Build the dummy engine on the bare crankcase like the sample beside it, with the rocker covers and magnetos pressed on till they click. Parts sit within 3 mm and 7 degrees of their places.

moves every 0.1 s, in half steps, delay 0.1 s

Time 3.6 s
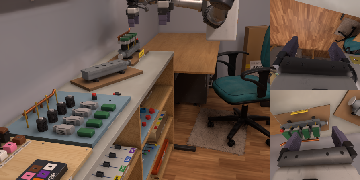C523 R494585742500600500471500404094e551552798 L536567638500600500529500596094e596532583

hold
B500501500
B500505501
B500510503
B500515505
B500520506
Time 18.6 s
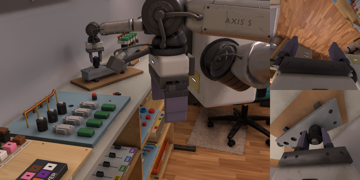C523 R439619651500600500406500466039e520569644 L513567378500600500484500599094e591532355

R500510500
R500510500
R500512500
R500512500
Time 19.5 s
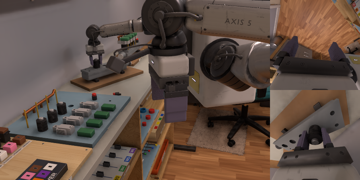C523 R439622651500600500406500466039e520569644 L513567378500600500484500599094e591532355

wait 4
R500500500500500500513
hold
hold
hold
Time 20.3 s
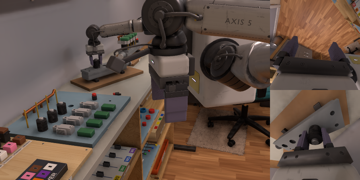C523 R439622651500600500406500466040e520569644 L513567378500600500484500599094e591532355

hold
hold
R500494500
R500480500
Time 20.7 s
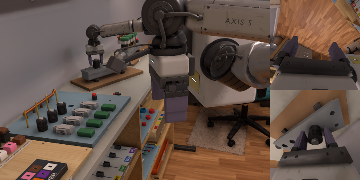C523 R439622651500600500406500466052e520569644 L513567378500600500484500599094e591532355

R500462500
R500446500
R495452479500504500506
R485472442500508500500
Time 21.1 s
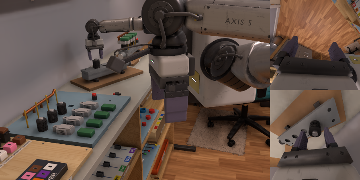C523 R439613650500600500406500467052e520568644 L513567378500600500484500599094e591532355

R479492411500508500500
R477504396500510500500
R475510392500510500500
R473512392498510500500
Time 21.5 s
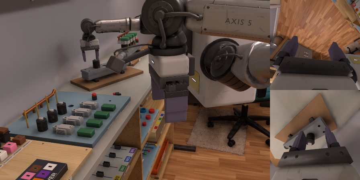C523 R434612631500600501404500474058e516568643 L513567378500600500484500599094e591532355

R473514394498510500500
R475516394500512500500
R475516392500512500500e445500475
R475516392498510500500e441504468
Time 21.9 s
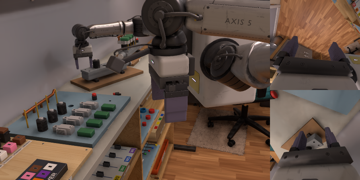C523 R429615607500600501402500482058e506570639 L513567378500600500484500599094e591532355

R475514394498510500500e438508464
R475516394500510500500
R475514392500510500500
R475514392500510500500
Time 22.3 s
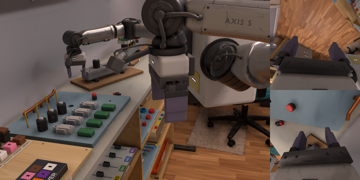C523 R423618583500600500401500490058e492572631 L513567378500600500484500599094e591532355

R475516394500510500500
R475516394498510500500
R475514396498510500500
R476514402500510500500
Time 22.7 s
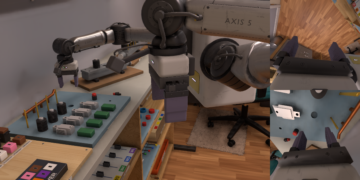C523 R418622560501600500400501498058e478575618 L513567378500600500484500599094e591532355

R480512417500508502500e455502442
R484510432500506502500
R488506450500504500500
R492504467500504500500
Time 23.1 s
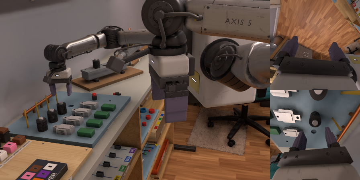C523 R414624542500600500400500503058e468576605 L513567378500600500484500599094e591532355

R496502481
hold
hold
hold
hold
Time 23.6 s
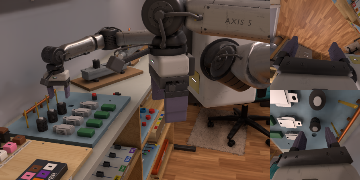C523 R413624539500600500400500505058e466577601 L513567378500600500484500599094e591532355

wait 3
R500510500500500500496
R500522500
R500534500
R498542500
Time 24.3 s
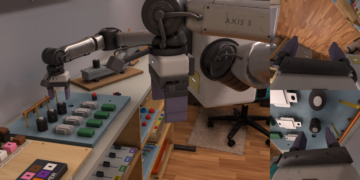C523 R413627539500600500400500505055e466578601 L513567378500600500484500599094e591532355

R500544500
R500540500
R500532500
R500520500
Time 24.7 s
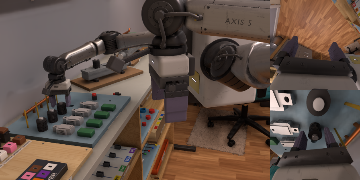C523 R413636539500600500400500505054e466582601 L513567378500600500484500599094e591532355

R500508500
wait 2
R500500500500500500460
R500500500500500500460
R500500500500500500460
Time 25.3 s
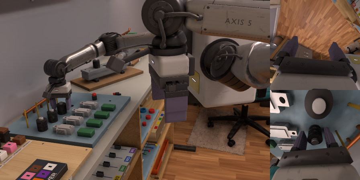C523 R413638539500600500400500505054e466583600 L513567378500600500484500599094e591532355

hold
R500500500500500500460
R500500500500500500490
R500500500500500500490
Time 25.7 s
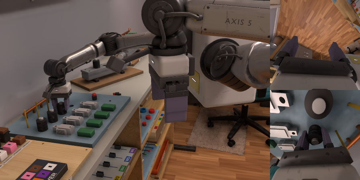C523 R413638539500600500400500505039e466583600 L513567378500600500484500599094e591532355

R500500500500500500490
R500494500
R500482500
R503468508
R507462523500504500500
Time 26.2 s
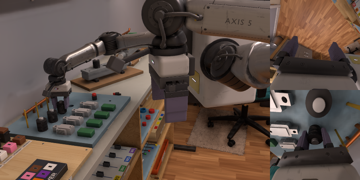C523 R413636539500600500400500505039e466582600 L513567378500600500484500599094e591532355

R512462546500506500500
R521468571500506498500
R527474590500508498500
R530474598500508500500
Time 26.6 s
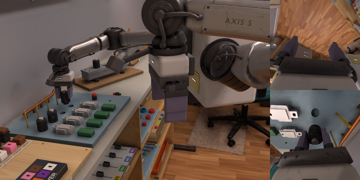C523 R417628551500600500400500509039e471579609 L513567378500600500484500599094e591532355

R530472598500508500500
R530472598500508500500
R530474600500508500500
R530474600500508500500
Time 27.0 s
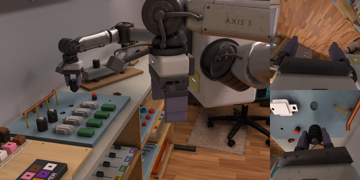C523 R423622573500600500401500515039e484575624 L513567378500600500484500599094e591533355

R530472600500508498500
R530472598500508498500
R530474598500510500500
R532472601500510500500
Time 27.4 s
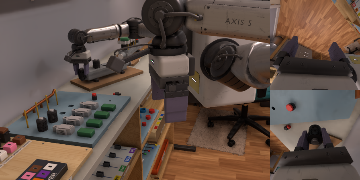C523 R430616595500600500402500521039e499572635 L513567378500600500484500599094e591533355

R532472601500508500500
R530474600500508500500
R530474600502508500500
R530472598502508500500
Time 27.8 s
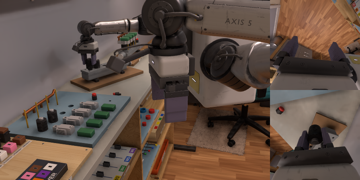C523 R436610617500600499404500528039e513569642 L513567378500600500484500599094e591533355

R530472598500508498500
R530474600500508500500
R530480600500508500500
R532488603502508500500
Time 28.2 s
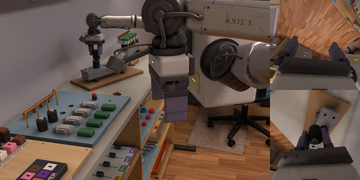C523 R443604639500600499406500534039e523567645 L513567378500600500484500599094e591532355

R529504594502510500500
R524528580500510500500
R516546552500508500500
R507552525502506500500
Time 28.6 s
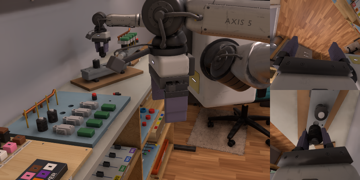C523 R449608659500600499408500540039e529566646 L513567378500600500484500599094e591532355

R501546506
R500534500500502500500
R500520500
hold
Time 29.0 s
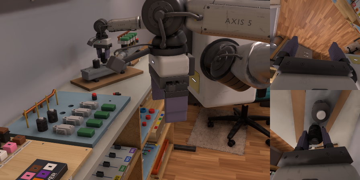C523 R449617660500600500409500542039e530567646 L513567378500600500484500599094e591532355

hold
hold
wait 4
R500502500
R498506500
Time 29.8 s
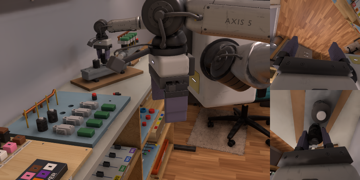C523 R449617660500600500409500542039e530567646 L513567378500600500484500599094e591532355

R498510500
R498512498
R500510498
R500510500
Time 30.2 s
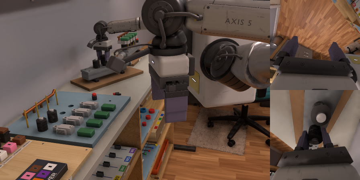C523 R449619660500600500409500542039e529567646 L513567378500600500484500599094e591532355

R500510502
R500512500
R500512500
R500510500
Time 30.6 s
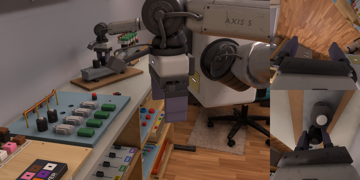C523 R449622660500600500409500542039e529567646 L513567378500600500484500599094e591532355

R500506500
R500506500
hold
R500500500
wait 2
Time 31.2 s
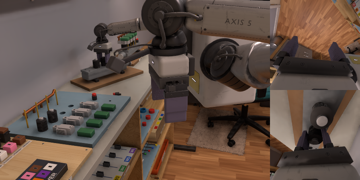C523 R449622660500600500409500542039e529567646 L513567378500600500484500599094e591532355

hold
hold
hold
R500500500500500500513
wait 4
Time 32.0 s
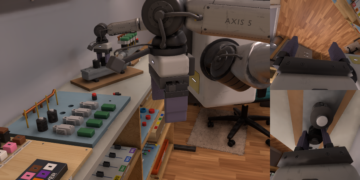C523 R449622660500600500409500542043e529567646 L513567378500600500484500599094e591532355

hold
hold
R500492500
R500480500
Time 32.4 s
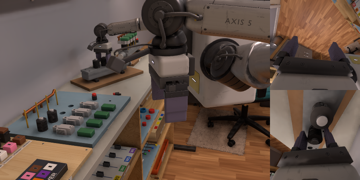C523 R449622660500600500409500542052e529567646 L513567378500600500484500599094e591532355

R500464500
R500448500500500500506
R495454479
R483472445
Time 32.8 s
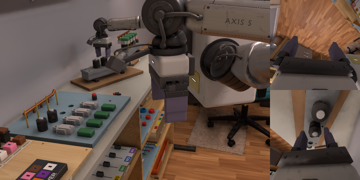C523 R449613660500600500409500543052e529566646 L513567378500600500484500599094e591532355

R474490416
R470498402
R470502398
R468504397
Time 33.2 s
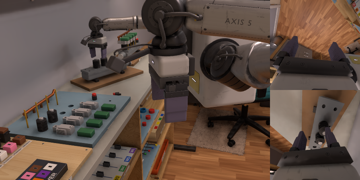C523 R443611641500600500409500542058e526567646 L513567378500600500484500599094e591532355

R468508397
R468512397
R468512399
R468512399
